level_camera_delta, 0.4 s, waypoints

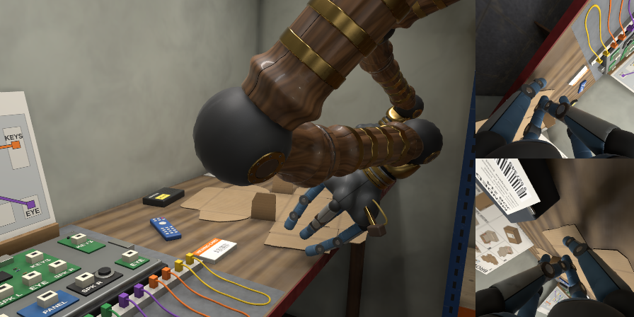R 353 323 1335, -67 73 17, -14 10 -98, 0, tips 0 29 159, 32 5 189, -1 38 190, -32 4 190. L 141 334 785, -63 73 25, -50 -14 -85, 0, tips 0 -25 162, 32 -6 189, -1 -34 190, -32 -4 189. Base. Camera 401, 0 22 98, 100 -1 0

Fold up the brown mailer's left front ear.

R506529525511499496500t500502499i500500500m500498500 L499501497494498502500t500499499i500500500m500501500r500500500 B500500500
